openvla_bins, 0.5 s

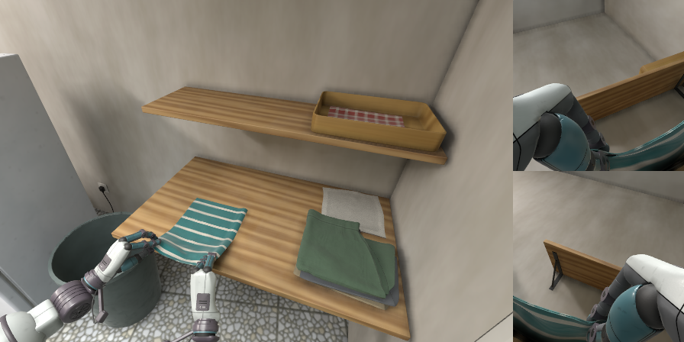R -152 281 751, -3 -27 96, 5 -96 -27, 0, tips 22 44 154, 30 61 154, 6 62 153. L -340 239 804, 62 -13 77, -21 92 33, 0, tips 21 -45 155, 29 -63 155, 6 -62 154. Base. Camera 1504, 2 -82 -57

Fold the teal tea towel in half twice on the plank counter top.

129 115 123 123 127 129 0 128 128 128 128 128 128 128 128 128 129 115 123 123 127 129 0 128 128 128 128 128 128 128 128 128 128 128 128
